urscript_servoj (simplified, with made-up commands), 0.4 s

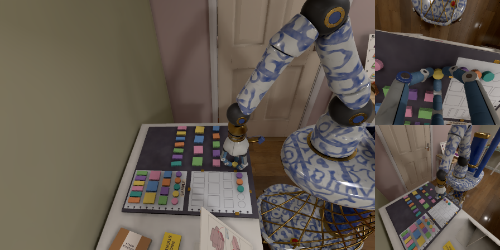R joints -2 24 6 129 -5 28 -58, 408 46 23, 0 0 -100, 34 94 0, 20, tips 0 -17 146, 17 10 147, -16 9 146. Torso joints 519. Base. Camera 473 565 715, 14 -72 -68, -99 -9 -11
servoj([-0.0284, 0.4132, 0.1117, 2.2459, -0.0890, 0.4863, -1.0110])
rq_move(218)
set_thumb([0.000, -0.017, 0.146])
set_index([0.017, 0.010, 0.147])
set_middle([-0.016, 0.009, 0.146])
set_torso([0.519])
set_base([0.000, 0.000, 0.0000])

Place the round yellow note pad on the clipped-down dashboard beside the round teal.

servoj([-0.0577, 0.3679, 0.0986, 2.2394, -0.0704, 0.5338, -0.9358])
rq_move(245)
set_index([0.014, 0.008, 0.146])
set_middle([-0.014, 0.008, 0.146])
set_base([0.000, 0.000, 0.0002])
